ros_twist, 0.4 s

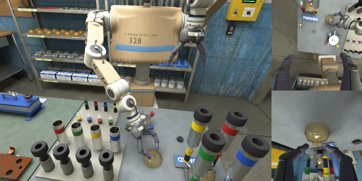R 564 3 801, 41 49 -77, -77 64 0, 44, tips 0 -30 146, 0 31 146. L 387 138 1132, 0 0 -100, 0 -100 0, 126, tips 0 75 146, 0 -74 147. Base. Camera 950 -104 1357, -84 5 -54, 4 100 3

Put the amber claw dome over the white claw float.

right_twist: {linear: {x: 0.000, y: -0.001, z: -0.013}, angular: {x: 0.00, y: 0.00, z: 0.00}}
right_gripper: {position: 0.032}
right_thumb: {thumb_x: 0.000, thumb_y: 0.013, thumb_z: 0.000}
right_index: {index_x: 0.000, index_y: -0.012, index_z: 0.000}
left_twist: {linear: {x: 0.000, y: 0.000, z: 0.000}, angular: {x: 0.00, y: 0.00, z: 0.00}}
left_gripper: {position: 0.126}
left_thumb: {thumb_x: 0.000, thumb_y: 0.000, thumb_z: 0.000}
left_index: {index_x: 0.000, index_y: 0.000, index_z: 0.000}
cmd_vel: {linear: {x: 0.000, y: 0.000}, angular: {z: 0.000}}
